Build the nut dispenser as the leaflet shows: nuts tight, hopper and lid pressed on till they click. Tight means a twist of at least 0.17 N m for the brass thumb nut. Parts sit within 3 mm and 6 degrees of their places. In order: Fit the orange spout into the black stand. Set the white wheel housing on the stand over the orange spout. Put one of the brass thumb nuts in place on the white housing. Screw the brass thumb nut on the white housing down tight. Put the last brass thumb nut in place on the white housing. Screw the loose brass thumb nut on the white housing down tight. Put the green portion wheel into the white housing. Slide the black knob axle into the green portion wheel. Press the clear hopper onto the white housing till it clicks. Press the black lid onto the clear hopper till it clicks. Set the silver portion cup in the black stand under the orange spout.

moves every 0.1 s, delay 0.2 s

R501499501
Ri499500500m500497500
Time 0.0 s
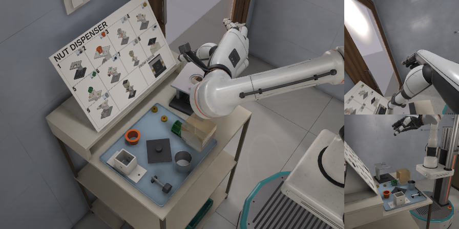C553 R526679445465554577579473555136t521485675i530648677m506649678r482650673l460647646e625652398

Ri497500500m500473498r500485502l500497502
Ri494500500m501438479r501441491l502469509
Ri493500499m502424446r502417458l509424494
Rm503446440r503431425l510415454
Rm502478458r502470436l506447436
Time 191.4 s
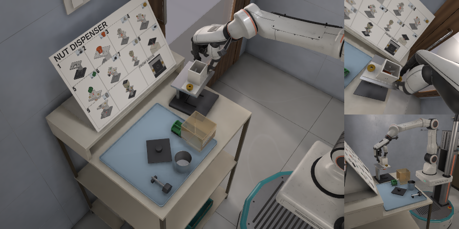C553 R531747486502600500423502564010t521544677i522587679m509563599r486559588l469558579e641669408

Rt484505500i514495500
Rt485509500i513492500
Rt493509500i507492500
Rt502510500i499491499
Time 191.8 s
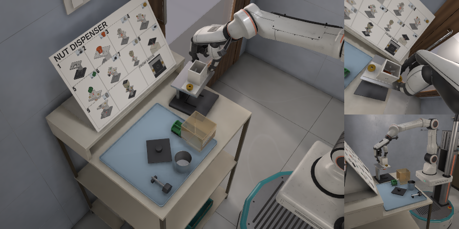C553 R531747485502600499423502564011t511543676i533587678m509563599r486559588l469558579e641669408

Rt508511499i494489497
Rt509510499i494489497
Rt509505500i495493498
Rt510505499
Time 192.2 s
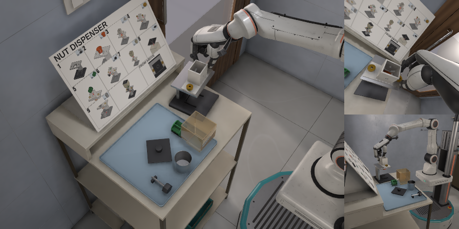C553 R531747485502600499423502564000t506553676i538579678m509563599r486559588l469558579e641669408

Rt511505499i495493497
Rt511506497i494493496
Rt511507497i493493496
Rt512508497i493492496
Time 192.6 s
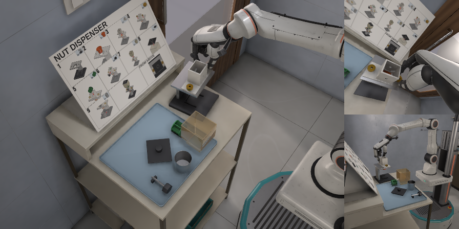C553 R531747486502600499423502564001t510550677i534581679m509563599r486559588l469558579e641669408

Rt511509497i494491496
Rt510510497i496490497
Rt508511497
Rt503498500i499502500
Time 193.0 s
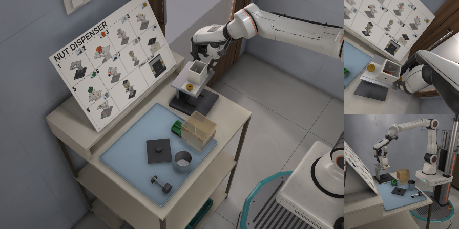C553 R531747486502600499423502564007t518546677i525585678m509563599r486559588l469558579e641669408

Rt501495500i499505500
Rt499496500i501504500
Rt493499500i507501500
Rt486504500i513497500
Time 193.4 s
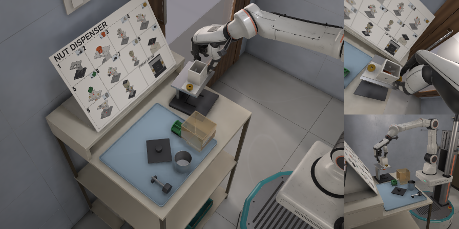C553 R531747485502600499423502564012t521543677i523588678m509563599r486559588l469558579e641669408

Rt484508500i514493500
Rt490509499i510492499
Rt498509499i502491499
Rt506510499i496490498
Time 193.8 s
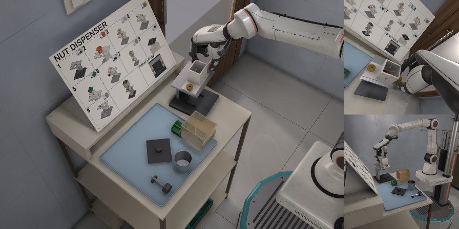C553 R531747485502600499423502564006t505547677i538584679m509563599r486559588l469558579e641669408

Rt509511499i494489497
Rt510506500i495492498
Ri495493497
Rt510505499i495493497
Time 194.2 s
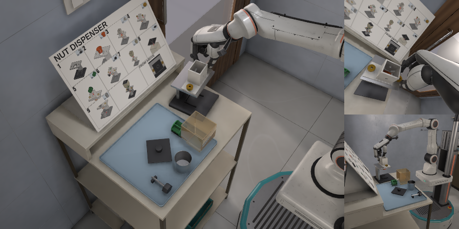C553 R531747485502600499423502564000t506553676i537579678m509563599r486559588l469558579e641669408

Rt511505498i494493496
Rt512506497i494493496
Rt513507497i493492496
Rt513509497i494491496
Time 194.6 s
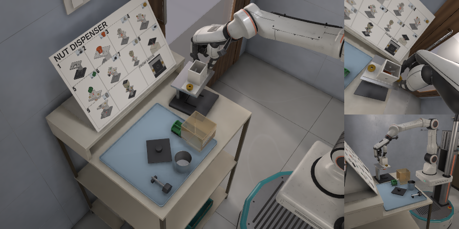C553 R531747485502600499423502564002t509550676i533582678m509563599r486559588l469558579e641669408

Rt512510497i495490497
Rt510511497i497489497
Rt503499500i498500500
Rt501496500i500503500
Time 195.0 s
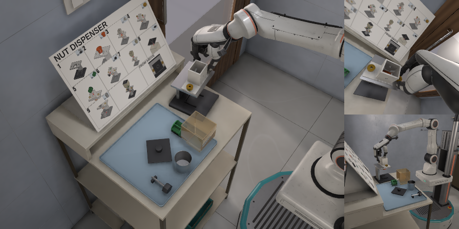C553 R531747486502600500423502564007t519546677i524586678m509563599r486559588l469558579e641669408

Rt500495500i501504500
Rt495498500i505502500
Rt488502500i510499500
Rt484507500i514494500
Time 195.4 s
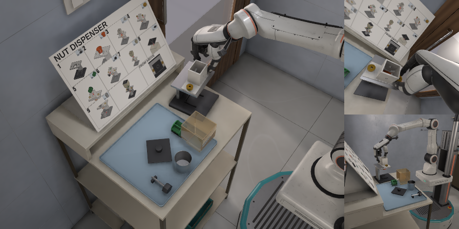C553 R531747485502600499423502564013t521542677i523589678m509563599r486559588l469558579e641669408

Rt486508500i512492500
Rt495509499i505492499
Rt504510499i498490498
Rt509511499i494489497
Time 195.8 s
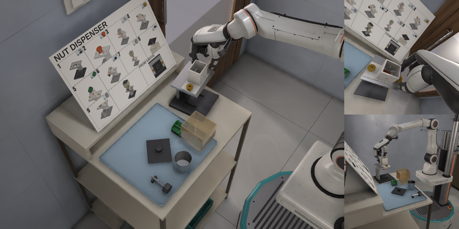C553 R531747485502600499423502564003t503548677i539583679m509563599r486559588l469558579e641669408

Rt510506500i495492498
hold
Rt510505499i496493497
Rt510505498i495493496
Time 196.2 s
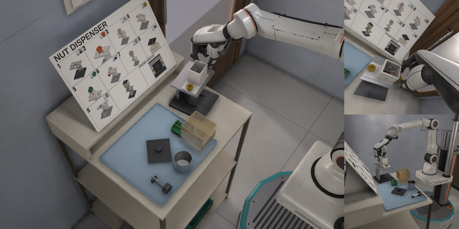C553 R531747485502600499423502564000t507553677i536579679m509563599r486559588l469558579e641669408

Rt511506497i493493496
Rt512507497i493493496
Rt512508498i493492497
Rt511509498i494491497
